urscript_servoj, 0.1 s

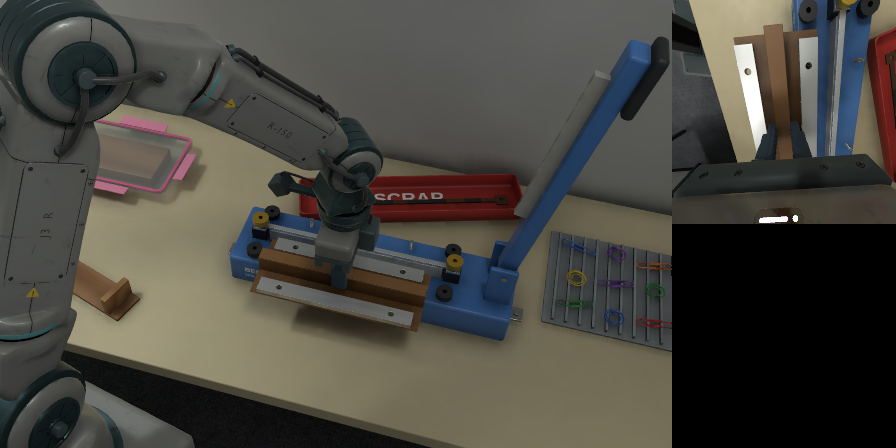R joints 4 22 -26 117 14 44 40, 449 -194 120, 0 0 -100, 98 20 0, 19. Torso joints 497. Base. Camera -138 -466 951, 60 29 -75, 45 -89 2
servoj([0.0774, 0.3804, -0.4587, 2.0363, 0.2367, 0.7691, 0.6960])
rq_move(212)
set_torso([0.497])
set_base([0.000, 0.000, 0.0000])

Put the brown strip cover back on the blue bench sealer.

servoj([0.0569, 0.4415, -0.4397, 1.9370, 0.2534, 0.8075, 0.7384])
rq_move(221)
